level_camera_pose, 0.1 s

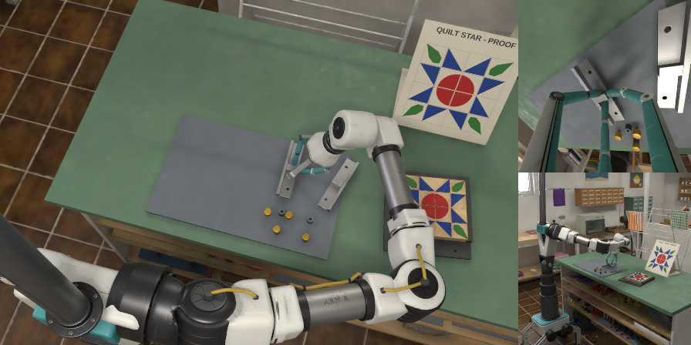R 96 1293 588, -36 93 10, 22 19 -96, 13, tips 0 -14 199, 10 5 198, -11 8 199. Base. Camera 1333, 0 91 41, 100 0 0
R524823397464593510522519404013t500500500i500500500m500500500 B500500500

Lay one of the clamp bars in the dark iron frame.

R529814393465593514511519402000t500509497i491495497m511490495
